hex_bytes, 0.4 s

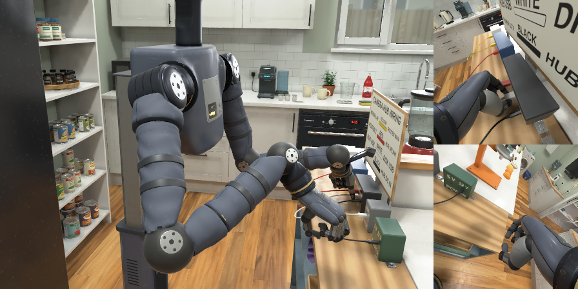R 253 469 755, 0 100 0, 95 0 -32, 4, tips 18 33 106, 18 61 108, 6 43 74, -10 40 66, -22 39 59. L 485 561 1208, 36 93 -5, -13 0 -99, 1, tips 15 -38 123, 15 -61 125, 6 -45 63, -10 -43 56, -22 -42 51. Base. Camera 607, 0 30 95, 100 -1 0

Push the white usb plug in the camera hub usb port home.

800800800800800800F5C80080080080080080080080080080080080080080080081480180C7EF800828FFF77E9EA92276D5A899C8008008008008008008008008007FF800803
